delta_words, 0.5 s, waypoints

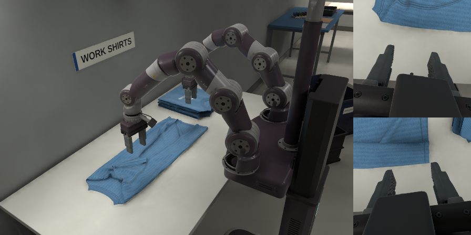R 50 706 1405, 0 100 -1, 47 1 88, 60. L -185 678 953, -2 100 0, 66 1 75, 58. Base. Camera 904, -2 50 86, 100 4 0

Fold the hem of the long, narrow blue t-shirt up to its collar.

R left 1 up 3 near 4 cw 6 L right 15 up 3 near 12 ccw 8 tipright 1 B500500500
